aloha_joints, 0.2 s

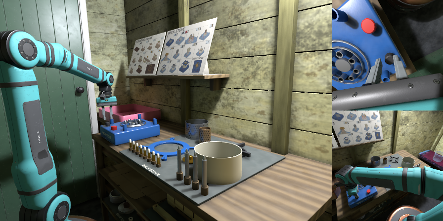R joints -40 -7 114 0 73 -32, 450 326 132, 0 0 -100, -95 31 0, 28. Camera 25 -885 391, 56 81 -18, 82 -58 -4
[-0.698, -0.129, 1.998, -0.001, 1.272, -0.554, 0.25]

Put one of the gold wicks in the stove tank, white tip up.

[-0.604, -0.191, 2.024, -0.002, 1.308, -0.755, 0.20]
